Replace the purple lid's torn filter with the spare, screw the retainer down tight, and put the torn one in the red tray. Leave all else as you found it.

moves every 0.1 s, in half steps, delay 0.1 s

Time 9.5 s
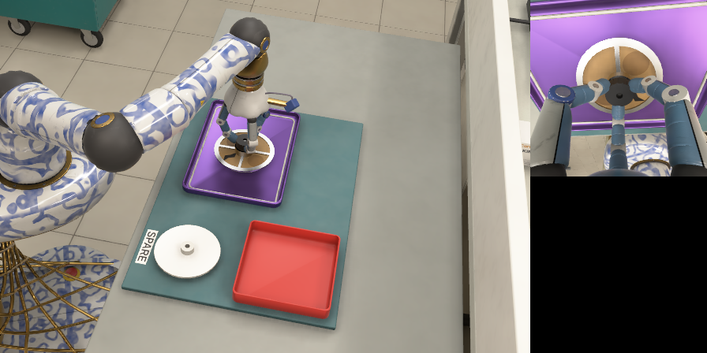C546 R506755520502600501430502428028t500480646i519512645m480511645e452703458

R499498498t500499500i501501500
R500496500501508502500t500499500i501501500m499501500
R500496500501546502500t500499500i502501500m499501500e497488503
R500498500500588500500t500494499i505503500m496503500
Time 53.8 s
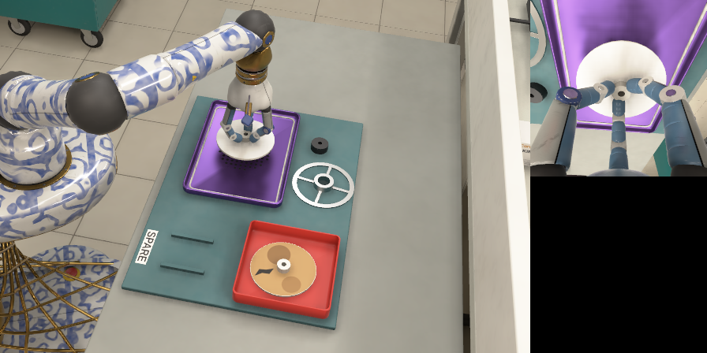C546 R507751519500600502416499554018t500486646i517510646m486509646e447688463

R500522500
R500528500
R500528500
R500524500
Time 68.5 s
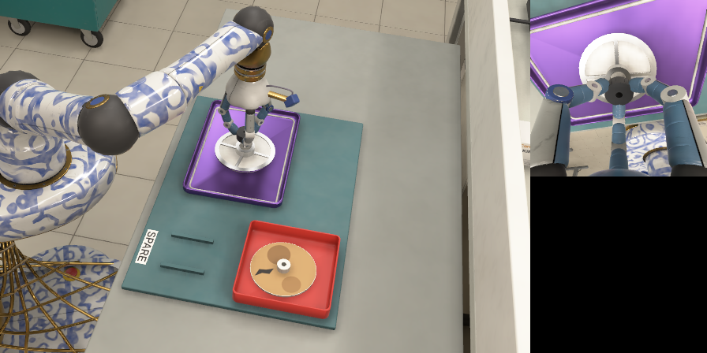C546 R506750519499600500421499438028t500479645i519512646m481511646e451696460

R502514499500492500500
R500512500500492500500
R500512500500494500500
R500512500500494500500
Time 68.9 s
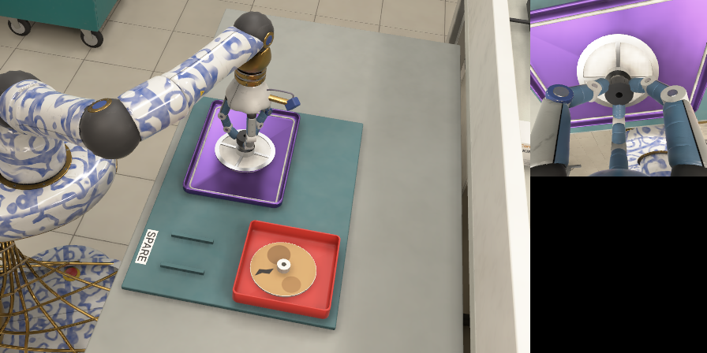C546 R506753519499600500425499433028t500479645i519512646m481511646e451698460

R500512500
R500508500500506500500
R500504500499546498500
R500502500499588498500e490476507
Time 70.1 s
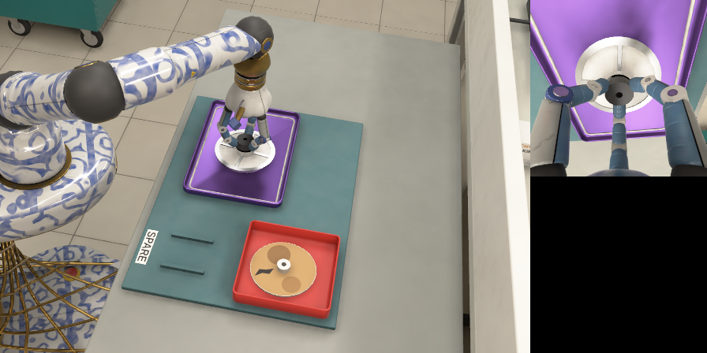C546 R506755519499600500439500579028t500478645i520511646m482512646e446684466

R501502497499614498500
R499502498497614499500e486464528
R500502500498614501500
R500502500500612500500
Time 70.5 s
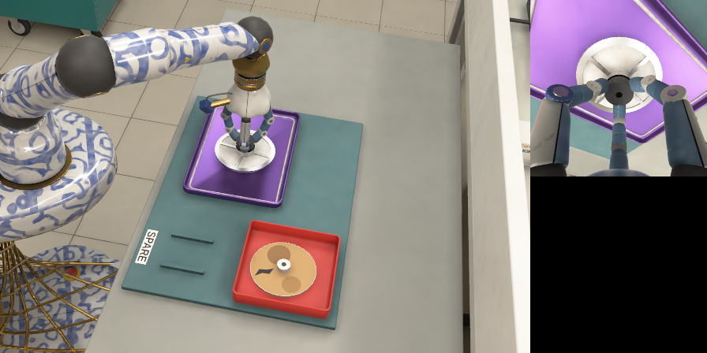C546 R506755519499600500517500598028t500478645i520511646m482512646e443676471

R500502500499614498500e487466534
R499502498497614499500
R500502500497612499500t500526486i464481473m533479474
R500502500497612499500e489474538
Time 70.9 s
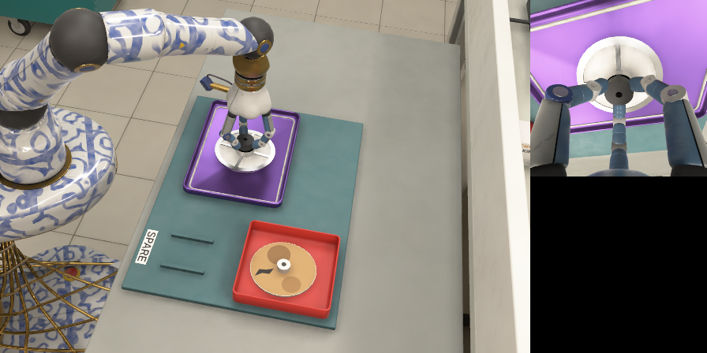C546 R506755519499600500584501554028t500478645i520511646m482511646e440669478

R500502500499612498500
R500502500499612498500
R500502500498614501500e493482534
R500502500498612501500
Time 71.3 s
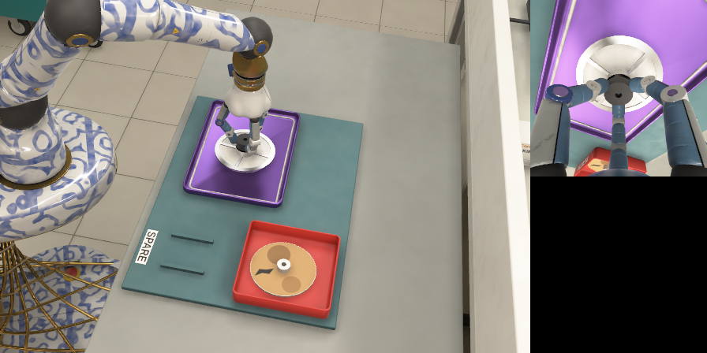C546 R506755519499600500597501474028t500478645i519511646m481511646e438663487

R500502500497612499500
R500502500497614499500e494486531
R500504500499614498500
R500504500499614498500
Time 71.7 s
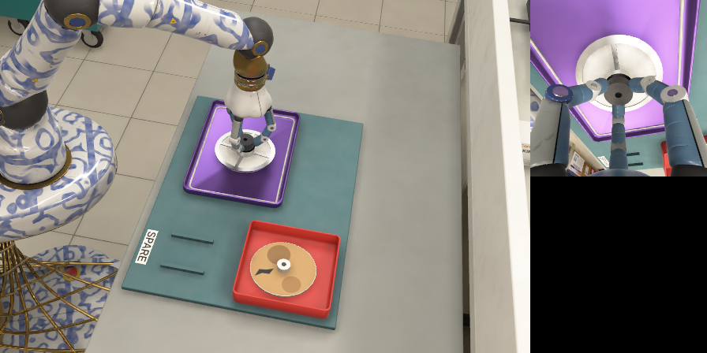C546 R506755519499600500547500412028t500478646i519511646m481510646e436660493

R500502500498614501500
R501504502498614501500e499496522
R501504502497612499500
R501504502497614499500
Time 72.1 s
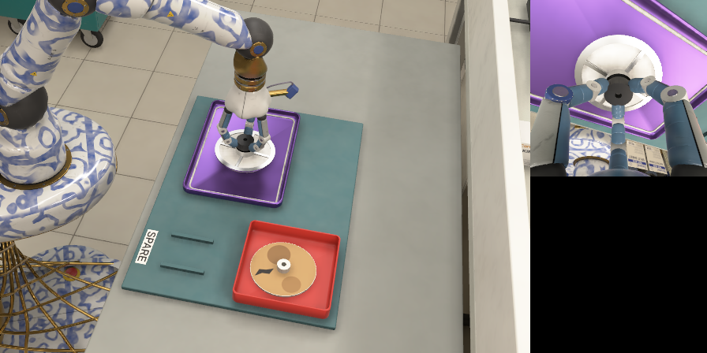C546 R506755519499600500466500406028t500478645i519511646m481510646e435658499

R501504502498614501500
R501504502498604501500
R501504502498566501500e501500508
Ri465481474m535481474
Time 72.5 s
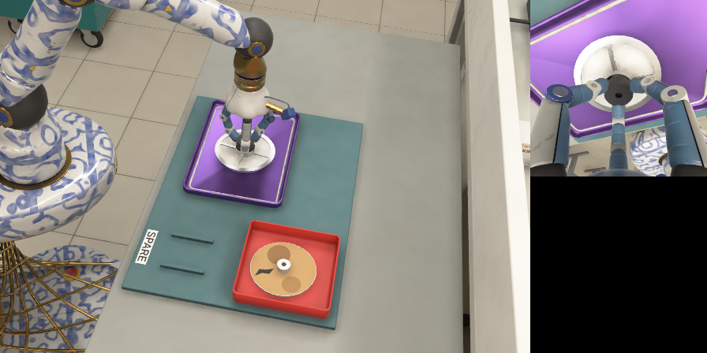C546 R506755519499600500410499456028t500478645i519512646m481511646e435657505

R500504500500504500500
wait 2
R500502500t500520490i472484482m528485482
R500498500t500507498i490494496m510494496
R502496499t500499500i500500501m500500501
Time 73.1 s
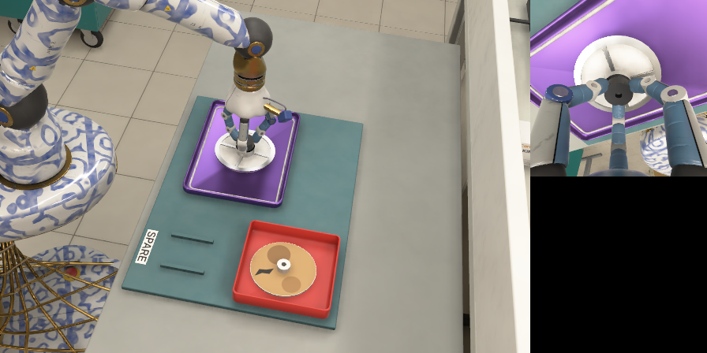C546 R506755519500600500408500461028t500478645i519511646m481511646e435657504

R502496499500490500500t500499500i501501500m499500500
R500496500500452500500t500498499i501501499m499501499
R500498500501412502500t500498500i502500499
R500500500501392502500t500494500i505502499m495504499e504506476
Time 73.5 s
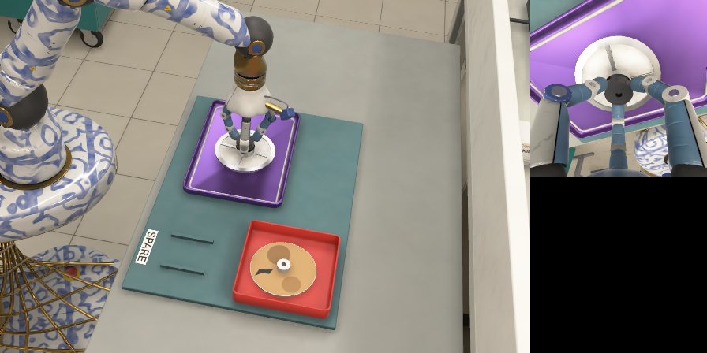C546 R506755519500600500415500448033t500476646i521513647m478512647e434657504

R500500500501386502500t500493501i507503500m494505500
R500500500502386499500t500495500m495503500
R500500500503386501500t500498500i503501500
R500500500503386501500i501500500e504508470
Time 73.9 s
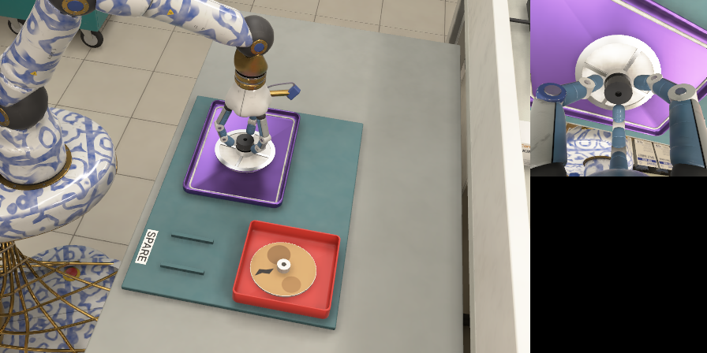C546 R506755519499600500478499402046t500469646i527516646m473516646e435658500

R500498500501388502500
R499500498501388502500
R500500500503388501500e505512467
R500500500503386501500
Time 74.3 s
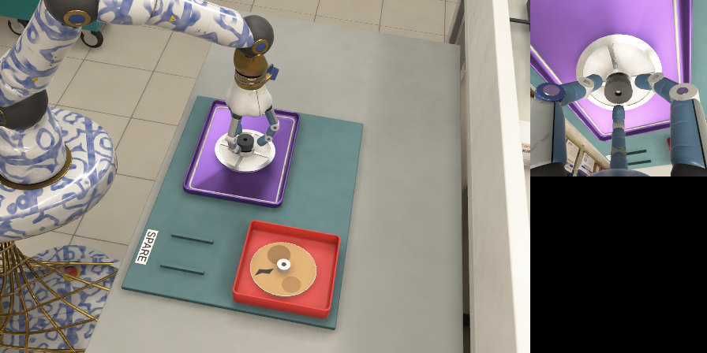C546 R506754519499600499557500418047t500469646i528516646m473516646e436660494

R500500500503388501500e508516464
R500500500501386502500
R500500500501388502500e509522461
R500500500503386501500
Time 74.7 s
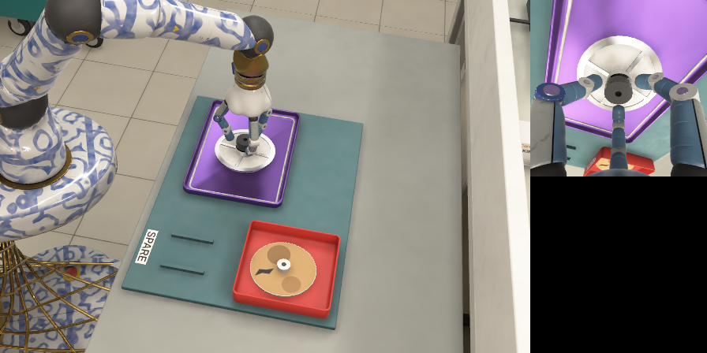C546 R506754519499600500599501487047t500469646i528516646m473516646e438663487

R500500500503388501500
R500500500500388500500e511528462
R500500500500388500500
R500500500501388502500
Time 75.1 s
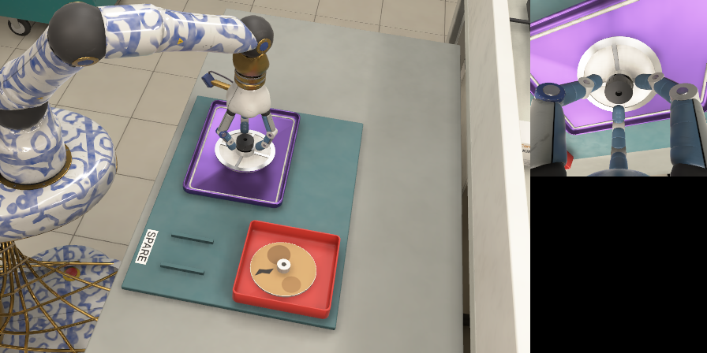C546 R506754519499600500577501564047t500469646i528516646m473516646e440668479

R500500500501386502500e517536464
R500500500501386502500
R500500500501386502500
R501500502501386502500e515540471
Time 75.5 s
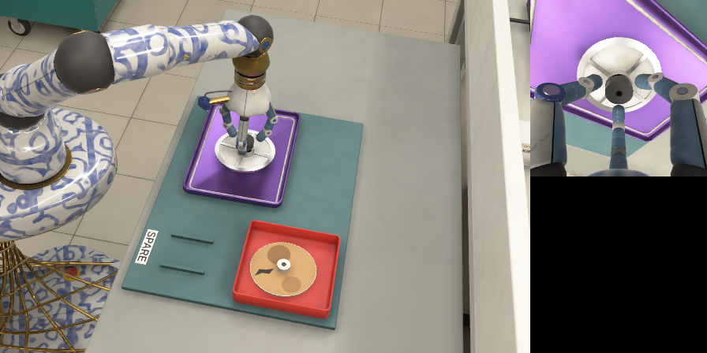C546 R506754519499600500505500600047t500469646i528516646m473516646e443676471

R500500500503388501500
R499500498503388501500e516542473
R498500501501386502500
R501500502500388500500
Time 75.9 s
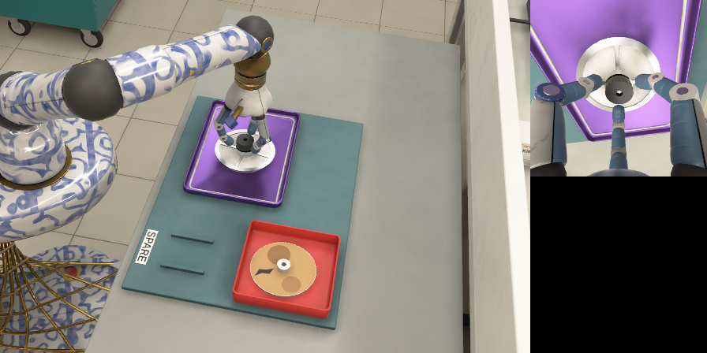C546 R506754519499600500429499571047t500469646i528516646m473516646e446684465

R501500502500386500500e516540482
R500500500501386502500
R500500500501386502500
R500500500501386502500e512538488
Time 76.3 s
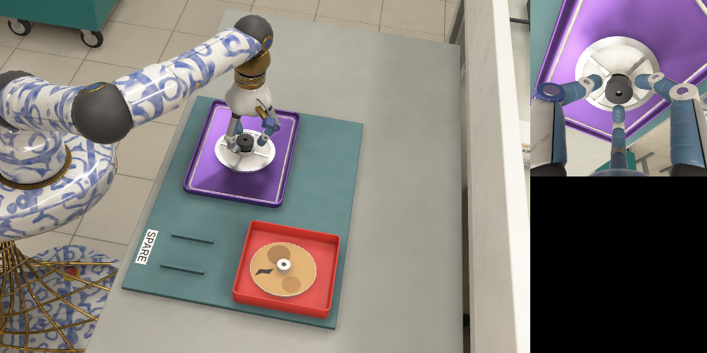C546 R506754519499600500400499497047t500469646i528516646m473516646e449692461

R498500501501396502500
R500500500501434502500
hold
R500500500500496500500
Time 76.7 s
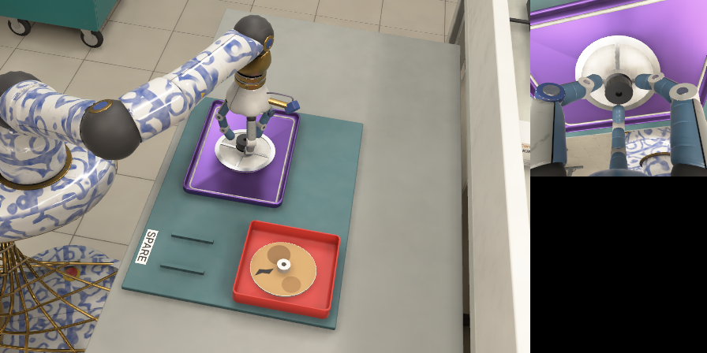C546 R506754519499600500426499433047t500469646i528516646m473516646e452698460

R500500500
hold
Rt500501500i498499500m502499500
R500502500t500507500i493496500m507496500
Rt500511500i490494500m510494500
R498502501t500511500i490494500m510494500
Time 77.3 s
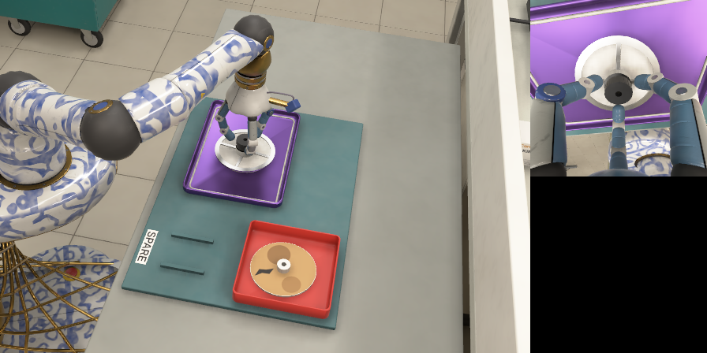C546 R506754519499600500427499432043t500470646i526515646m474515646e452698460

Rt500502499i496498498m504498498
Rt500510494i485492491m516491491
R500502500500508500500t500520489i473485482m526484482
R500500500499546498500t500519491i476487485m524486485e496492502
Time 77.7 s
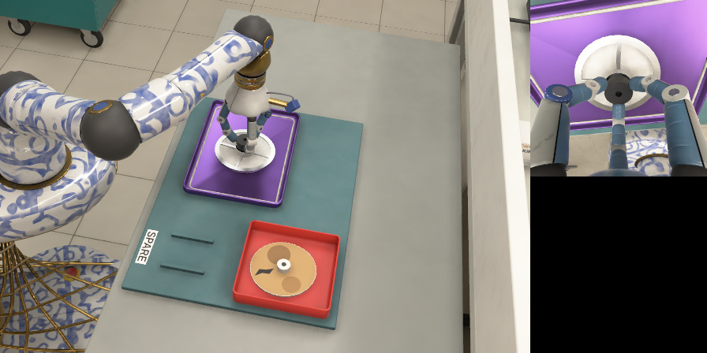C546 R506755519499600499427499432031t500476646i521511646m480512646e452698460

R500498500499588498500t500517492i477488487m523486486
R500498500499610498500t500518491i476487485m524486485
R500498500499614498500t500521489i473485482m527484482e487464510
R500498500499614498500t500524487i470483479m530482479
